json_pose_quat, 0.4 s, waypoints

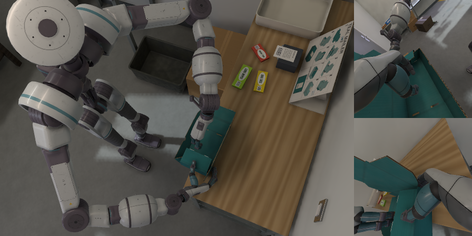R 596 -95 846, -21 96 -18, 92 14 -36, 90, tips 29 1 153, 29 112 154, 6 112 154. L 525 43 871, 8 1 -100, 5 100 1, 40, tips 22 -31 152, 30 -88 154, 6 -95 154. Base. Camera 783 -402 2535, -23 28 -93, 91 39 -11
{"right": {"position": [0.596, -0.095, 0.846], "rotation": [0.563, -0.584, -0.501, -0.301], "gripper": 0.090, "thumb": [0.029, 0.001, 0.153], "index": [0.029, 0.112, 0.154], "middle": [0.006, 0.112, 0.154]}, "left": {"position": [0.525, 0.043, 0.871], "rotation": [0.042, 0.027, 0.999, 0.005], "gripper": 0.040, "thumb": [0.022, -0.031, 0.152], "index": [0.030, -0.088, 0.154], "middle": [0.006, -0.095, 0.154]}, "base": [0.000, 0.000, 0.000]}

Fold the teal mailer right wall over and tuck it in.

{"right": {"position": [0.596, -0.094, 0.840], "rotation": [0.560, -0.585, -0.502, -0.303], "gripper": 0.088, "thumb": [0.021, 0.003, 0.153]}, "left": {"position": [0.525, 0.044, 0.868], "rotation": [0.036, 0.026, 0.999, 0.005], "gripper": 0.029, "thumb": [0.022, -0.032, 0.153], "index": [0.030, -0.081, 0.154], "middle": [0.006, -0.083, 0.154]}}
